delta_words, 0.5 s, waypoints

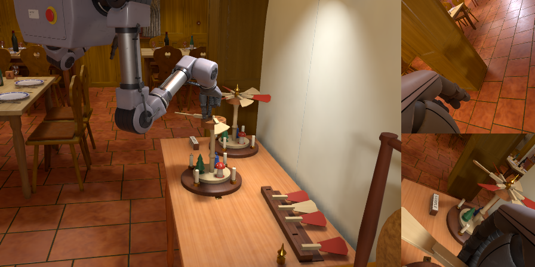R 30 419 1338, -3 100 3, 25 -2 97, 10, tips 16 33 124, 22 59 125, 5 58 125, -12 43 56, -28 40 51. L -407 278 1863, 0 100 0, -58 0 -82, 96, tips 15 12 123, 26 -105 124, 5 -106 125, -16 -106 122, -40 -102 103. Base. Camera 1526, 1 35 94, 100 -3 0

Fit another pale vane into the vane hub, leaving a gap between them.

R up 17 away 1 open 7t500496500i500504500m500504500r500499502l500500502 L right 0 B500500500
